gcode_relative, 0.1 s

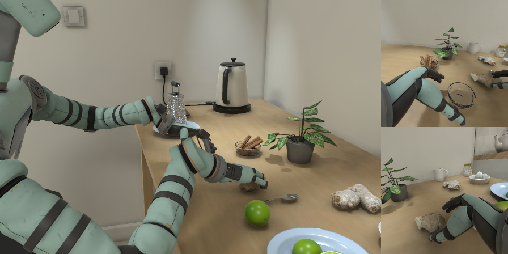R 686 -46 35, 48 62 -61, 79 -61 0, 59, tips 13 5 105, 18 76 106, 4 77 105. L 609 132 53, 24 -73 -65, -94 -33 3, 81, tips 13 10 103, 18 -89 104, 3 -90 105. Camera 351 -819 432, 23 93 -29, 97 -24 -1

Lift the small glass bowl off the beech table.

T1 G91 G1 X2.9 Y4.9 Z-4.7 A0.0 B0.1 C0.7 S57.0
T1 M100 (thumb) 0.0 2.5 0.8
T1 M100 (index) 0.0 -4.7 0.8
T1 M100 (middle) 0.0 -1.5 0.0
T2 G91 G1 X6.0 Y-12.4 Z-8.6
